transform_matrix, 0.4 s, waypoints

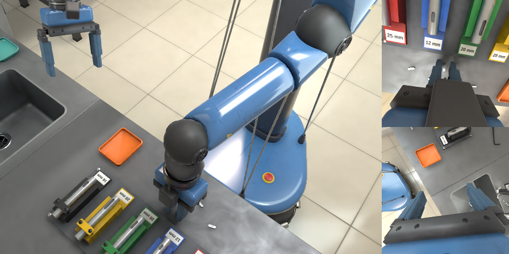R 513 -242 160, 35 29 -89, 92 -31 26, 94. L 585 108 15, 14 0 -99, 0 -100 0, 20. Camera 808 312 738, -46 -35 -82, -62 78 1
right matrix: 0.199 0.916 0.349 0.513 0.908 -0.306 0.285 -0.242 0.368 0.260 -0.893 0.160; gripper: 0.094
left matrix: 0.990 0.000 0.142 0.585 0.000 -1.000 0.003 0.108 0.142 -0.003 -0.990 0.015; gripper: 0.020

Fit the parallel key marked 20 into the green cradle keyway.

right matrix: 0.199 0.916 0.349 0.513 0.908 -0.306 0.285 -0.241 0.368 0.260 -0.893 0.160
left matrix: 0.990 0.001 0.143 0.584 0.000 -1.000 0.003 0.108 0.143 -0.003 -0.990 0.017; gripper: 0.000
